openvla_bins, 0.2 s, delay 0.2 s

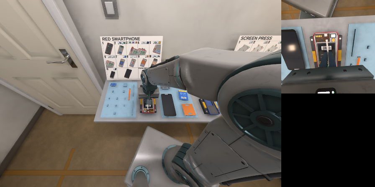R 43 51 597, 0 58 82, -100 3 -2, 4. Base. Head 26 55. Camera 553, 0 -57 -82

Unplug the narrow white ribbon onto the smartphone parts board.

129 125 124 128 131 132 14 128 128 128 128 128
